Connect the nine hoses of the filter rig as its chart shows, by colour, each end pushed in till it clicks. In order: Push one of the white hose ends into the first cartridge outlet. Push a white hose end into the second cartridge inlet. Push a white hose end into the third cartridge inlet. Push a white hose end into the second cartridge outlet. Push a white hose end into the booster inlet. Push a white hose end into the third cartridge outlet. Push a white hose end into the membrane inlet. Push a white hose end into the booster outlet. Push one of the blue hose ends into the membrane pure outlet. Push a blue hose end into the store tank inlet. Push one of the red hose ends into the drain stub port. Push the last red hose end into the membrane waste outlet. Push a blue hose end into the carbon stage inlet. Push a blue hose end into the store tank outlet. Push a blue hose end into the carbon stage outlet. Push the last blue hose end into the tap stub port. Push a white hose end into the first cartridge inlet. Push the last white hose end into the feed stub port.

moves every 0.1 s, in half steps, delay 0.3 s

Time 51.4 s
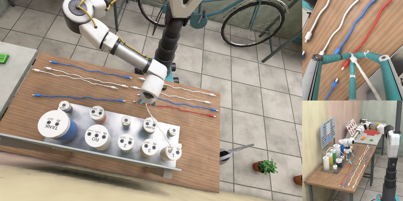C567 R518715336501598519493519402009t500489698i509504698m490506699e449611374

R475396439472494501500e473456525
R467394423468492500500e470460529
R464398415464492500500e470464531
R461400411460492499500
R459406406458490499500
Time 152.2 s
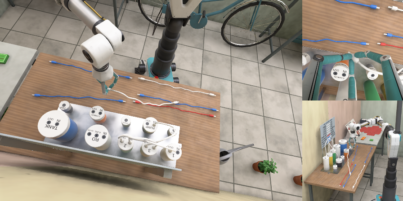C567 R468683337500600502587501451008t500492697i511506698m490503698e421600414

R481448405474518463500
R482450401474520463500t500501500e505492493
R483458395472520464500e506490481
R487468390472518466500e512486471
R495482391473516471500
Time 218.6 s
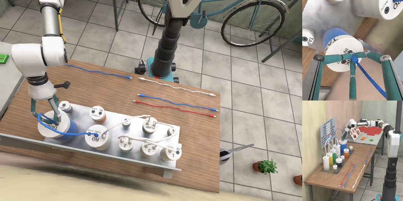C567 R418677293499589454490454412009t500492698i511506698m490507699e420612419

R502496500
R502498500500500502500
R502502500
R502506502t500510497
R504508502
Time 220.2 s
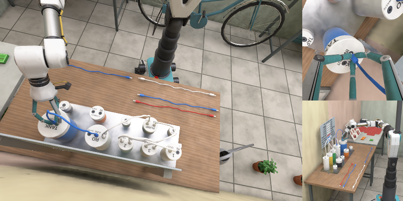C567 R418679293498589454490454412009t500492698i510507698m489507699e420612419

R504514502
R502514502502500500500
R502512502
hold
R502500502t500507498
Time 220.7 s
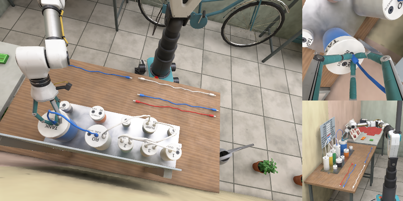C567 R418680293498589454490454412009t500493697i509508698m489508699e420612419

R502496502t500506499i482494493m519492493
R502494500t500502500i494498498m507497498
Rt500500499i500501500m500501500
Rt500499499i501501500m499501500
Rt500499499i501501500m499501500
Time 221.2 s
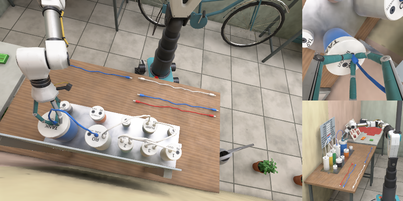C567 R418681293498589454490454412010t500492698i509508698m489508699e420613419

Rt500498500i501502500m498501500
Rt500498500i501502500
Rm499501500
R502494502
R502486500506496501500i500499500
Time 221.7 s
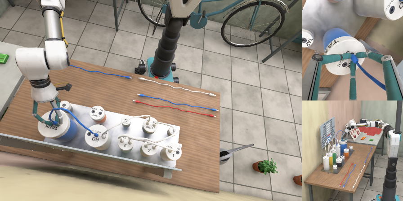C567 R418681293498589455490455411015t500489697i512509699m487509699e420613418

R500478498512492501500
R501470494516490504500t500498501i501499500
R503470494516488504500m500499500
R504474497512492503500
hold
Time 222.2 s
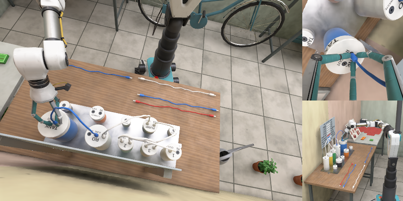C567 R417680292498590457492457410018t500488697i513510699m486510699e421614416

R502492502
Rt500500501i500498500m502498500
Rt500502501i498497500m504497500
Rt500503501
Rt500501500i497498500m504498500
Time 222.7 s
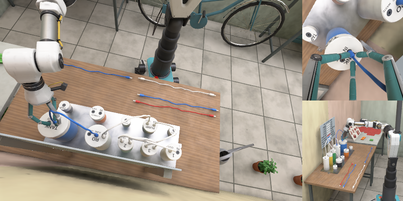C567 R417676292499593464497464407019t500486698i514510699m486509699e423616411

Rt500499500i497498501m504498500
Rt500498500i497498501m504498500
Ri496498500m504498500
Ri501501500m504497500
Rt500504499i495497498m504498498
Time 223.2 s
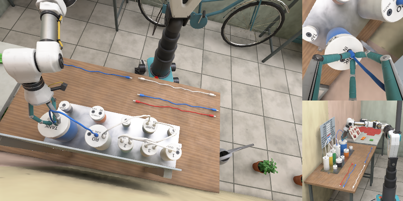C567 R417676292498593464497464407011t500487699i511506699m491505699e424616411

Rt500508497i490494496m509495496
Ri489494496
R501504504t500508497i489494495m509495496
R501512504t500509497i488493495m510494495
R501518506t500510497i486492495m511493495
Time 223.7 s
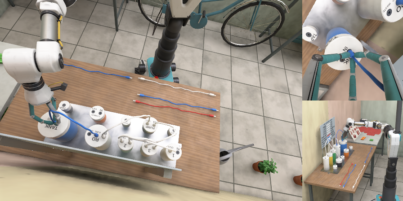C567 R417676292498593464497464407009t500486700i510506700m494504699e424616411

R503524506t500510497i485491494m512492494
R503530504t500511496i484489493m514491494
R501534504t500511496i483488492m515489493
R501538504t500512496i482486492m516488493
R501540504t500512496i481485491m518487492
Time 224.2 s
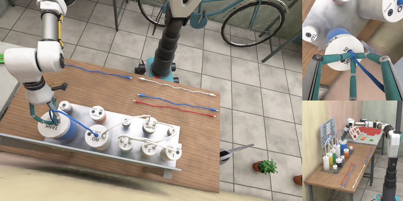C567 R417677292498593463497463407007t500490698i508508699m495505698e423616411

Rt500513496i479484491m519486492
R503528504t500514495i478483490m520485490
Re501500494
hold
hold
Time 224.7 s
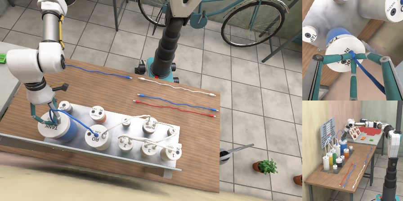C567 R417679292498592462497462408007t500492697i508510699m495507698e423617412

hold
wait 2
R504508502
R502490502t500512496i479482490m520485491
R502488502t500506498i486486494m512489495
Rt500496500i500494498m498497499
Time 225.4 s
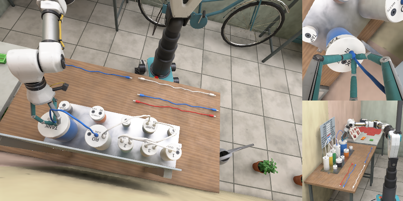C567 R417679292498592462497462408007t500492697i507510699m495507698e423616412

R501492504502500500500t500490501i509501500m488504501
R501492506t500490502i511502501m487506502
Rt500491502i510503501m489506502
Rt500497501i504502501m496502501
hold
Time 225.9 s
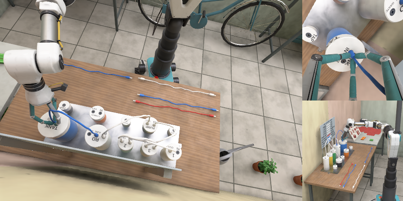C567 R417678292499593464497464407011t500487698i510508698m492505698e423616411

Rt500501500i499500500
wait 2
R503488512t500499500
R503476523
R503462539
R508452549500498500500m500501500
R519448559504494500500
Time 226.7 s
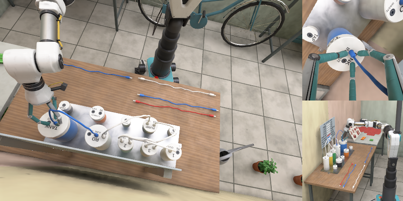C567 R417678293499593464497464407029t500480700i518511700m482510700e423615412

R534448567510488499500
R562460568518482500500
R586476567524476501500
R605494561530470502500
R616506555534466504500
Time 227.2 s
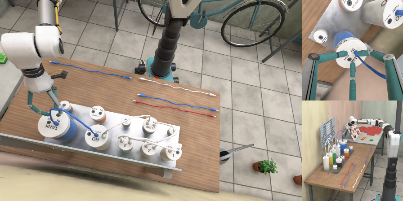C567 R418670301499594465499465406030t500478700i518511700m482511700e420609420

R617512547536464504500
R616516540535464506500
R610520536535464508500
R609522534533464510500
R605522531533464514500e544536421
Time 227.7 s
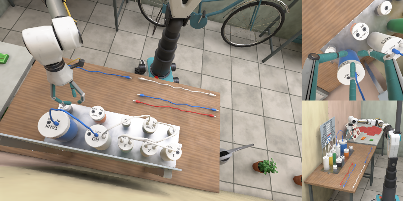C567 R437668314502598482517482403030t500478700i518511700m482511700e421611416

R605524531533464514500e546526423
R603524531532464516500e548512421
R603526533530464518500e550502422
R603526531528464520500e552494424
R603528531528466522500e558488421
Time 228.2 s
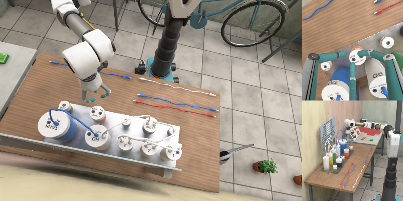C567 R460673323495600508544509411030t500478700i518511700m482511700e428618401

R603532533528466522500e562480421
R603536533525466523500e571474418
R603540533525464523500e579474417
R603544531523464525500e591480416
R605552531521464527500e603484416
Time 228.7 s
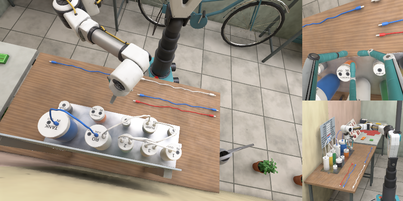C567 R480679330478594525561533428030t500478700i518511700m482511700e440617384

R605560531519464527500e615482417
R605574533519464528500e633478418
R601586531517466528500e651480422
R591596527515468528500e666484430
R578600524511472526500e664494446
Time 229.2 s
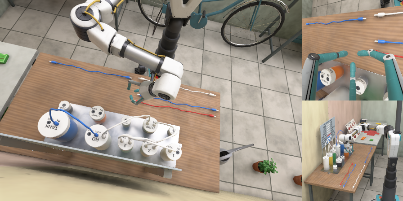C567 R500689337454583531568555452030t500478700i518511700m482511700e459613367

R549596514508476519500e629514466
R521586507504482515500e585534484
R494570501e537540496
R480552498e506532503
R480530498
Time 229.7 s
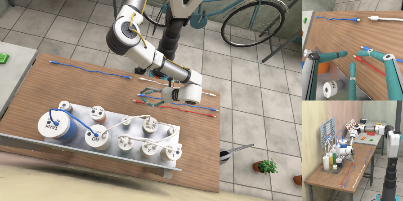C567 R516707341433569527564573474030t500478700i518511700m482511700e492610353

hold
hold
R502500502
hold
hold
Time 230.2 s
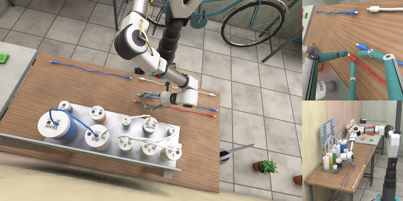C567 R513718340429566525562575478030t500478700i518511700m482511700e496616352

hold
R488498501500494498500
R474500499500488496500
R462506497499482496500
R462512497499480494500
R472520499499484496500
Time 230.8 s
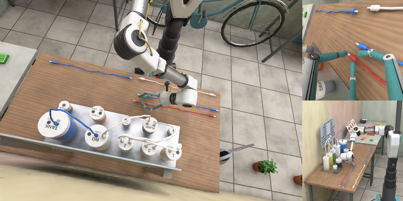C567 R513718340429567524563575479030t500478700i518511700m482511700e495616353

R484524498500488498500
R494524501
R500522500t500503500i497498500m503498500
R504516502t500502499i497498499m503497499
R506514501t500507498i491495497m509494497
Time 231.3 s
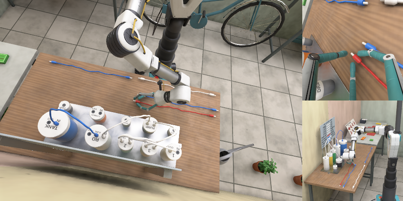C567 R506722339429569516567573486030t500478700i518511700m482511700e489616354

Rt500513496i485492494m516492494
Rt500515495i482491493m518491493
Rt500510497i485493495
Rt500507498m514495495
Rt500507498i485495495m516495495
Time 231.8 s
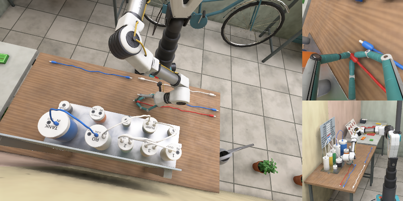C567 R507725339429569515567573486011t500488697i511504697m489504697e490619354

Ri484495495
R500494502m516495494
R500490502
R500482502i484494494
R502474502i483494494m517495494
R502464502i483494493e492474499
R502462502
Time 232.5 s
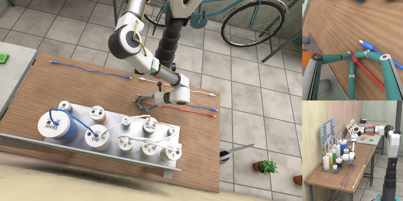C567 R507725339429569515567573486009t500491696i511504698m489503698e490618354

R502470502
R502482502i482495493m517495493
Rt500505499
Rm518495493
hold
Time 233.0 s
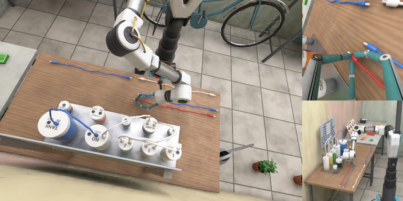C567 R507719339429569515567573486008t500491696i511504698m489503698e489614354

hold
hold
Ri482495493
Rm518496493
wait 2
Rt500504499i481495493m519496493
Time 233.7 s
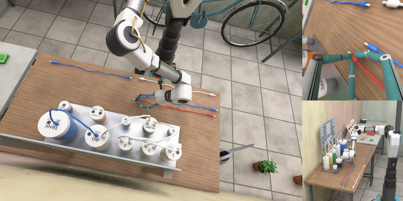C567 R507718339429569515567573486008t500491697i511504698m489504698e489614354

hold
R502494502i481496493
R498474502499504494500
R490450503496510487500
R471436505493516477500
R448436510492522469500
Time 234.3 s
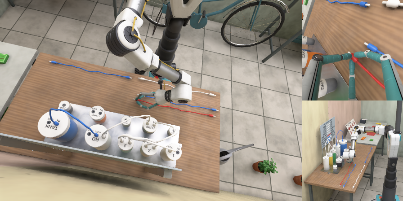C567 R507718339429569515567573486008t500491697i511504698m490504698e489614354

R434446512490526463500
R428456513489528460500
R430462514485530460500t500503499i480496492e354468593
R432468514485530462500m520496492
R434470514482528464500
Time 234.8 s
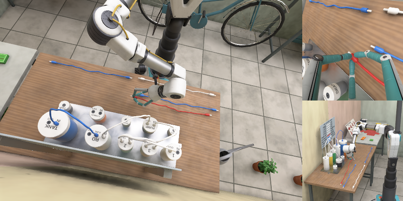C567 R501709340443580519576560476008t500491697i511505698m489504698e470605360

R436472512482528464500
R437472508480528463500
R439472505478528463500
R442470497476528465500
R449468490476528467500t500502499m520497492
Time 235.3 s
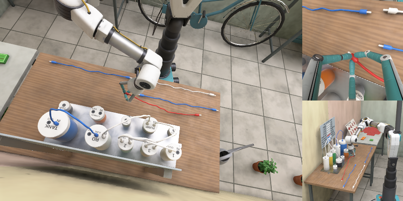C567 R488704342471594518582534454008t500491697i511505698m490504698e442600381

R460468479474528467500
R476468469474528467500
R489470460472528468500t500502500
R499472456469528470500
R506474454469528470500m520496492
